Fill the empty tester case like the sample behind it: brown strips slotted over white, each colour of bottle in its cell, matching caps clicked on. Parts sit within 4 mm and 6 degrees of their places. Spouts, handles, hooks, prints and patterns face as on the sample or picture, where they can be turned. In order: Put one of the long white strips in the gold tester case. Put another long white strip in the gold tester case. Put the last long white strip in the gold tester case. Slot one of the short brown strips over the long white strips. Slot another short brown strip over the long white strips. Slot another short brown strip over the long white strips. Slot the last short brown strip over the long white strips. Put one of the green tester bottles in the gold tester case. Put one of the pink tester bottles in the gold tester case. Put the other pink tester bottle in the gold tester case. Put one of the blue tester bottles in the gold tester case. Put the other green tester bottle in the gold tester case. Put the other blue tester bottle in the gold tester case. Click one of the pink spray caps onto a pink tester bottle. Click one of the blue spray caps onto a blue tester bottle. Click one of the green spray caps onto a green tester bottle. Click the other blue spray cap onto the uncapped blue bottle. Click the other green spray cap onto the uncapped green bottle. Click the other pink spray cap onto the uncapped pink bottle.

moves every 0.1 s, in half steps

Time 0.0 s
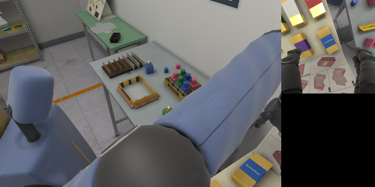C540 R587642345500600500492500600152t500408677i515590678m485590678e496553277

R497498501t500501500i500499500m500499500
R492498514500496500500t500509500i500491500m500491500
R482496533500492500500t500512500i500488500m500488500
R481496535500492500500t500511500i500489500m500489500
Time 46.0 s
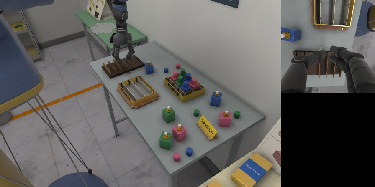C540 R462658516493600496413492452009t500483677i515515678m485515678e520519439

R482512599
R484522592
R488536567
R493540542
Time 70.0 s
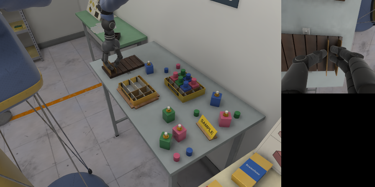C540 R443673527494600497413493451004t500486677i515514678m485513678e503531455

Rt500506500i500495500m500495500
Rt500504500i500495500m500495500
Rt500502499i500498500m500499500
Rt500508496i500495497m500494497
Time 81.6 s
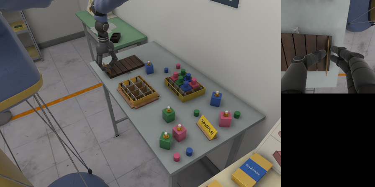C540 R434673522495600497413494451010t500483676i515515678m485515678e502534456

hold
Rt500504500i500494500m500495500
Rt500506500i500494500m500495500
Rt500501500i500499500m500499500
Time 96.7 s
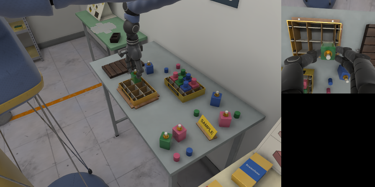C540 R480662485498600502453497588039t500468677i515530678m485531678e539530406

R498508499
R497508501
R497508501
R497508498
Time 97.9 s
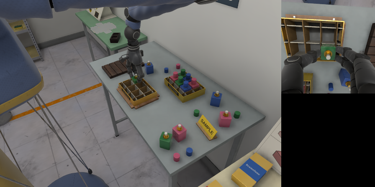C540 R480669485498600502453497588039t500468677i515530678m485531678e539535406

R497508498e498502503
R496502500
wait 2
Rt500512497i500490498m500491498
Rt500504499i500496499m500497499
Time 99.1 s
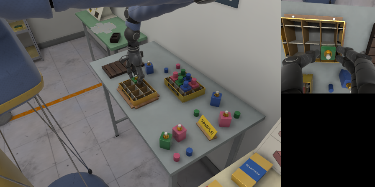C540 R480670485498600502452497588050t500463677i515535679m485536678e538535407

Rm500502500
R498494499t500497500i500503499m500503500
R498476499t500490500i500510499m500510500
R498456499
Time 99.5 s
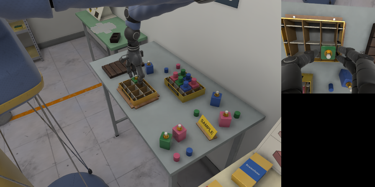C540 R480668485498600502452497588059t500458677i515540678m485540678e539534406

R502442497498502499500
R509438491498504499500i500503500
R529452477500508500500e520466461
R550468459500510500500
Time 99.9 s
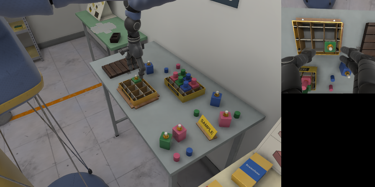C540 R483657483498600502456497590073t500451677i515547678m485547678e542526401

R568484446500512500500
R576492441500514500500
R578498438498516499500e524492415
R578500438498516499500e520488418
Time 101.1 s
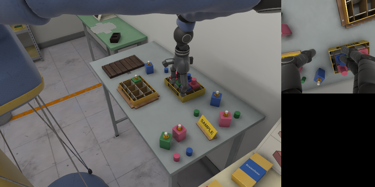C540 R535657441499600502487498599073t500451677i515547678m485547678e552521345

R577500440499516497500e496494436
R576502437499516497500
R578500438498514499500
R579498441500514500500
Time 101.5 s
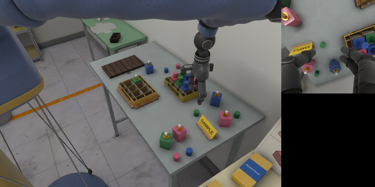C540 R553657427499600502499498600073t500451677i515547678m485547678e550520331

R577502440501514498500e492500452
R576502437499514497500e492498457
R570500443499514497500e492500461
R561502447498514499500e494504469
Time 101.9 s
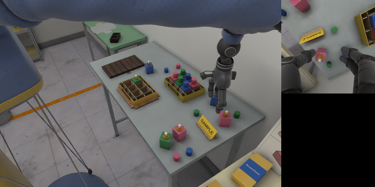C540 R571658414500600502510498599073t500451677i515547678m485547678e549520320

R549498461498510499500e494502478
R533498473499506497500e498504487
R514496487
R500498496
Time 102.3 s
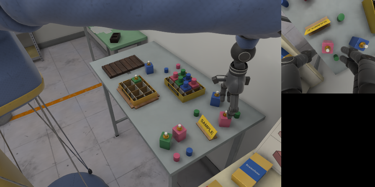C540 R579659407500600502515498599073t500451677i515547678m485547678e548520316

R499492502500500500500
hold
hold
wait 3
R497494501
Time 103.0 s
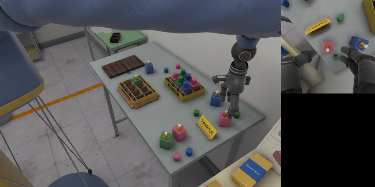C540 R579659407500600502515498599073t500451677i515547678m485547678e548519316

hold
hold
hold
R496514500500502500500t500505500i500495500m500495500
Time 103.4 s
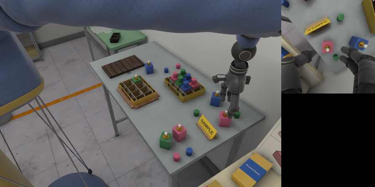C540 R579659408500600502515498599073t500451677i515547678m485547678e548519316

R497532498
R497538498t500505500i500495500m500495500
R496534500t500505500i500495500m500495500
R496526500501502498500t500505500i500495500m500495500
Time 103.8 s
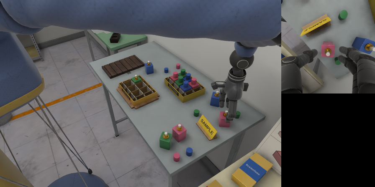C540 R579668407500600501516499599061t500458677i515541678m485541678e548523319

R496520500t500505500i500495500m500495500
R497514501t500505500i500495500m500495500
R497510501t500505500i500495500m500495500
R498504499t500505500i500495500m500495500
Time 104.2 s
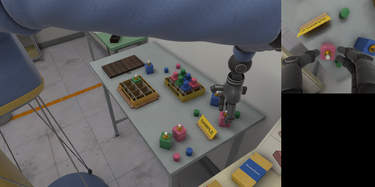C540 R579671407501600502517498599049t500463677i515535678m485536678e548526320

Rt500505500i500495500m500494500
Rt500505500i500495500m500494500
Rt500505500i500495500m500494500
Rt500501500i500499500m500499500
Rt500506498i500497499m500496498
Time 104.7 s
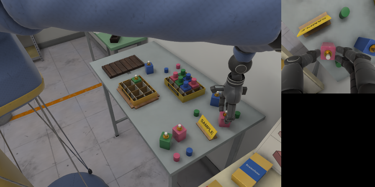C540 R579671407501600502517498599042t500467677i515532678m485532679e548526319

R496494500t500511496i500493498m500492497
R496476500500498500500t500515495i500490497m500488497e503490504
R495452502500494500500i500490497e499478493
R486426508500490500500i500489497e498472487
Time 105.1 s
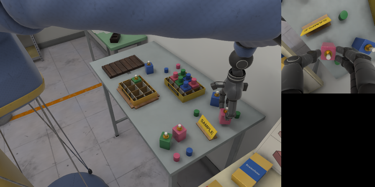C540 R579665407501600502514498599040t500469676i515531678m485531678e548523318

R473414515500486500500e501466494
R454422529500484500500
R437438540499484502500
R425456550499484502500
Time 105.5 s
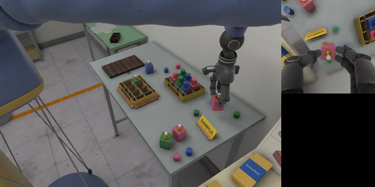C540 R568649415500600502502498600039t500469676i515531678m485531678e548516317

R415476554498484499500e510492540
R409490557500484500500
R409494557499484502500
R410498555499484502500e509502558
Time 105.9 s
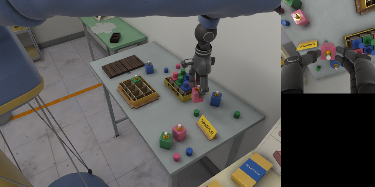C540 R548648427500600501489499599039t500469676i515531678m485531678e550516327

R410496555500484500500e510500560
R410494555500482500500e506506563
R409496557501482503500e505508565
R409496557501484503500e504506571
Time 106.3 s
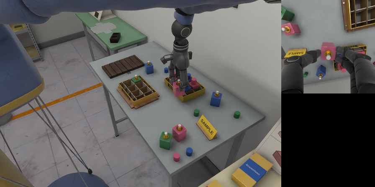C540 R529648440500600502476498597039t500469676i515531678m485531678e552516342

R410496555500484500500e503504577
R410496555500484500500e500506578
R410496555502484501500e498508579
R408500554501482503500
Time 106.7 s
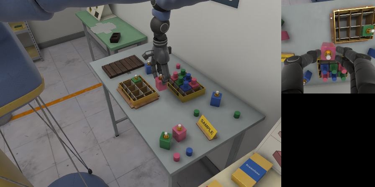C540 R509648452500600502464498593039t500469676i515531678m485531678e551516361

R411504554499482502500
R417514550500484500500
R430526544502486501500e486522570
R455532528502490501500e488524546
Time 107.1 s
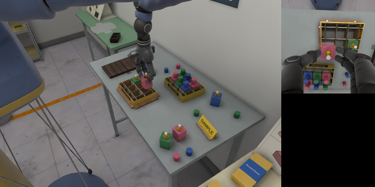C540 R493653463499600501453498588039t500469676i515531678m485531678e549520380

R475528512502494501500
R489516503502496501500
hold
hold
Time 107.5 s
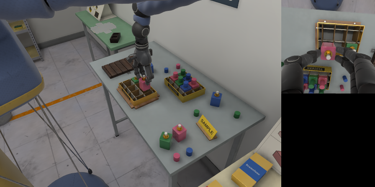C540 R491657464499600502451498587039t500469676i515531678m485531678e548524383

hold
R497498501
R498500499500502500500
R498502499
R498504499
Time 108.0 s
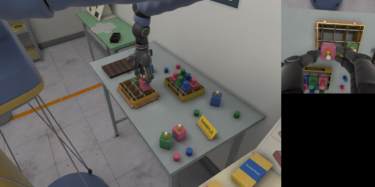C540 R492657464499600502452498588039t500469676i515531678m485531678e548524383

R498506499
R498508499
R497508501
R497508501
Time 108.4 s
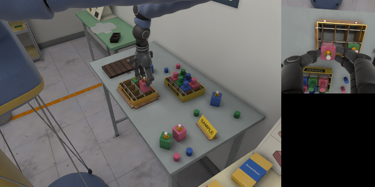C540 R492660464499600502452498588039t500469676i515531678m485531678e548526383

R497508501
R496508500
R497508498
R498508499
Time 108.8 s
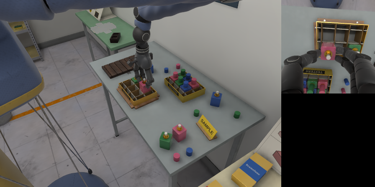C540 R492662464499600502452498588039t500469676i515531678m485531678e547528383

R497506501
R497506501
R498508499
R498508499
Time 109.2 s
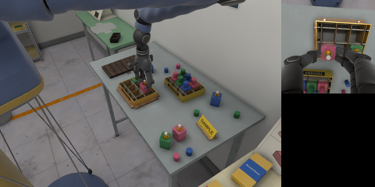C540 R492665464499600502452498588039t500469676i515531678m485531678e547530383

R497506501
R496508500
R496508500
R498508499e500502500
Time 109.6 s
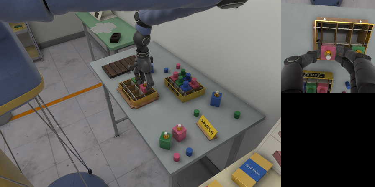C540 R492667464499600502452498588039t500469676i515531678m485531678e547531384

R498508499
R497506501
R496506500
R496508500
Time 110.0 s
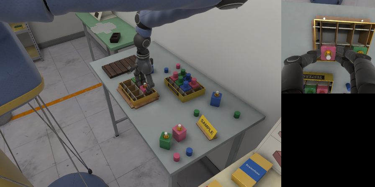C540 R492670464499600502452498588039t500469676i515531678m485531678e547532384

hold
hold
hold
Rt500511497i500491498m500490497
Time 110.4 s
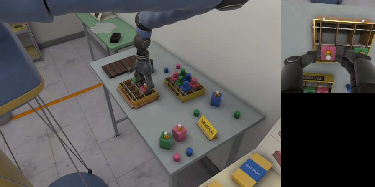C540 R492671464499600502452498588040t500468676i515531678m485531678e546533384

Rt500505499i500496499m500496499
Rt500499500i500501500m500501500
R498496499t500498500i500502500m500502500
Rt500497500i500503500m500503500
Rt500496500i500504500m500504500
Rt500495500i500505500m500505500
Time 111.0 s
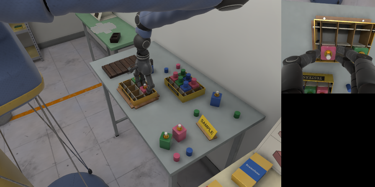C540 R492670463499600502452498588046t500465676i515534678m485534678e547533384

Ri500503500
R497494501t500496500i500503500m500503500
R497476501t500489500i500511500m500510500
R498456499
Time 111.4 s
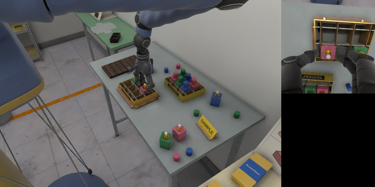C540 R492668464499600502452498588058t500459676i515539678m485539678e547532384

R500444496m500508500
R501440489e509460480
R513452468i500501500
R527468444
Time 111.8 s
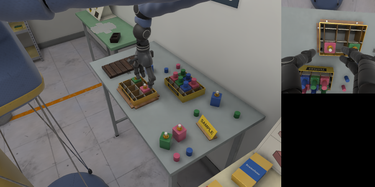C540 R493657460499600502452497588073t500451676i515547678m485547678e549524378

R535482424499498502500
R539490412499496502500e514484396
R541496409498496499500
R541496409
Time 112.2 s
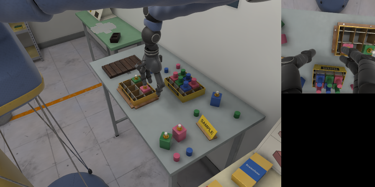C540 R502654442498600502450497587073t500451676i515547678m485547678e552520357

R540500408498498499500
R541500409e495496385
R542500407498498499500e491490388
R542500407498496499500e486494385
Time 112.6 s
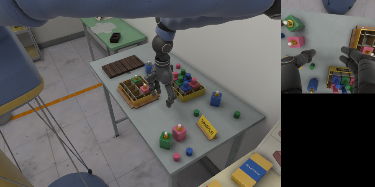C540 R512655421498600502449498586073t500451676i515547678m485547678e551519331

R543500410e480500384
R542500411498498499500e476498391
R539504414e473500396
R535506424498498499500e471504411
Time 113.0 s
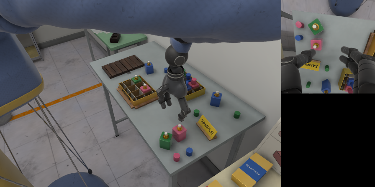C540 R522656400498600502447498585073t500451676i515547678m485547678e545519307

R526512446e480504437
R514514467e488504464
R504508484e495502481
R500500496
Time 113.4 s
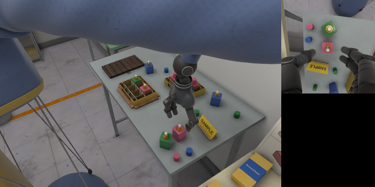C540 R526659392498600501446498584073t500451676i515547678m485547678e542520298

hold
hold
R496514500501498498500t500504500i500496500m500496500
R496530500t500505500i500495500m500495500
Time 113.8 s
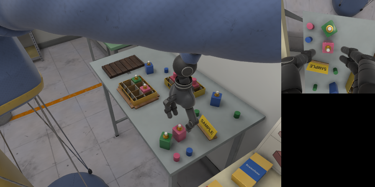C540 R526660392499600501446499584072t500452676i515547678m485547678e542520299

R496536500t500505500i500495500m500495500
R497534501t500505500i500495500m500495500
R497526501t500505500i500495500m500495500
R496520500t500505500i500495500m500495500
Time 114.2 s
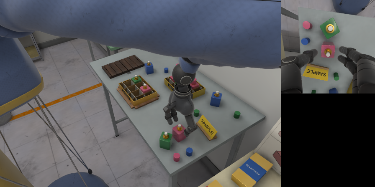C540 R526668392499600501446499584060t500458677i515541678m485541678e543524301

R496514500t500505500i500495500m500495500
R497512501t500505500i500495500m500495500
Rt500505500i500495500m500494500e502498501
Rt500505500i500495500m500494500
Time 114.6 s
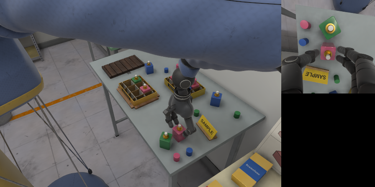C540 R526672392499600501446499584049t500464677i515535678m485535678e543525303

Rt500505500i500495500m500494500
R497496498t500505500i500495500m500494500
Rt500500499i500495500m500499500
Rt500503499i500498499m500497499
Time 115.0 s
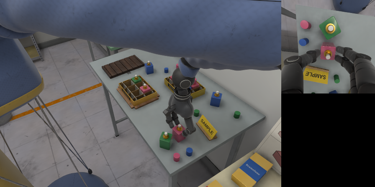C540 R526671392499600501446498584042t500466677i515531678m485531679e543524302

R497494501t500509498i500495499m500493498
R497474501t500515496i500492498m500490497
R496450503t500515496i500491498m500489497
R491426511t500515496i500489497m500488497
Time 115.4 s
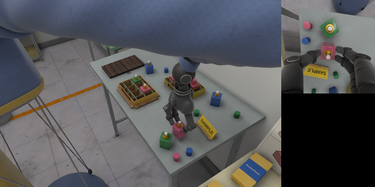C540 R526664392499600501446498584040t500468676i515531678m485530678e543523300

R484410521t500514496e499468493
R472412539500502500500e507468516
R459426557e520474547
R449448575e528482582
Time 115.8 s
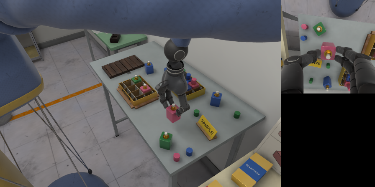C540 R519647402499600502447498585039t500468676i515531678m485530678e544516305

R444470585499502502500e529490601
R439486590e528498611
R437494589500502500500e521500615
R437496589e517504619
